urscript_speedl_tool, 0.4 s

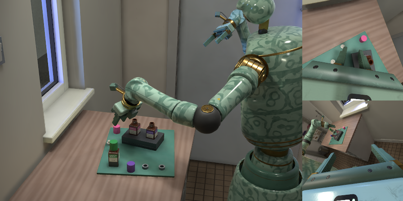R 315 564 1903, -69 51 -52, -36 39 85, 110. L -116 730 1364, -36 84 41, 70 -5 71, 34. Base. Camera 849, 1 43 91, 100 -1 0

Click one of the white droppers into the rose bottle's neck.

speedl(in_tool([0.000, 0.000, 0.000, 0.00, 0.00, 0.00]), a=5) # right
rq_move(0) # right
speedl(in_tool([-0.023, -0.082, 0.107, 0.10, -0.04, -0.03]), a=5) # left
rq_move(176) # left
set_base([0.000, 0.000, 0.000])
